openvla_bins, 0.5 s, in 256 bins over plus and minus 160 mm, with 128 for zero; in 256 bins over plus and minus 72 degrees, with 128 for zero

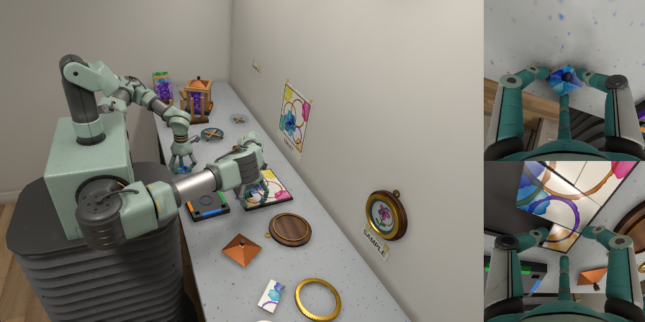R 37 155 1236, 2 91 41, 38 37 -85, 60, tips 0 -36 146, 34 20 146, -33 19 146. L -262 32 1401, -6 81 58, 97 18 -14, 50, tips 0 30 146, 30 -18 146, -30 -17 146. Base. Camera 876, 6 -81 -59

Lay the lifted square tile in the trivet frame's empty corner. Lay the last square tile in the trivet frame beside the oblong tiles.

127 126 131 128 128 128 105 128 128 128 128 128 128 128 128 128 130 115 119 128 128 128 64 128 128 128 128 128 128 128 128 128 128 128 128
